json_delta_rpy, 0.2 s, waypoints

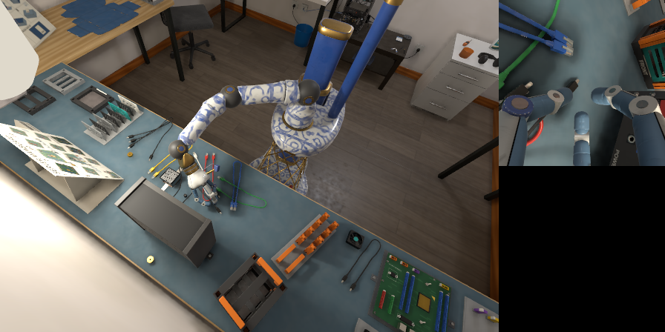R 626 -159 57, 26 71 -66, 92 1 38, 25, tips 0 -20 147, 18 10 146, -18 10 146. Base. Camera 919 91 953, -49 -18 -85, -45 89 7

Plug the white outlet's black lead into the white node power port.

{"arm": {"position": {"x": -0.7, "y": -0.4, "z": 0.1}, "rotation": {"roll": 0.0, "pitch": 0.1, "yaw": 0.3}, "thumb": {"thumb_x": 0.0, "thumb_y": -0.1, "thumb_z": 0.0}, "index": {"index_x": 0.3, "index_y": 0.2, "index_z": 0.1}, "middle": {"middle_x": 0.4, "middle_y": -0.1, "middle_z": 0.5}}, "base": {"forward": 0.1, "left": 0.0, "turn_left": 0.0}}
